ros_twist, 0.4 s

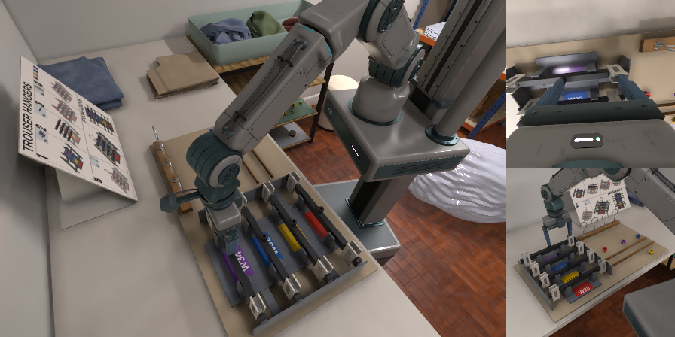R 594 323 107, 1 -3 -100, 28 -96 3, 104. Base. Camera 602 630 647, -16 -64 -75, -98 20 4

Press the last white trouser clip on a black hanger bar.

twist: {linear: {x: -0.001, y: -0.001, z: -0.031}, angular: {x: 0.00, y: 0.00, z: 0.00}}
gripper: {position: 0.104}
cmd_vel: {linear: {x: 0.000, y: 0.000}, angular: {z: 0.000}}
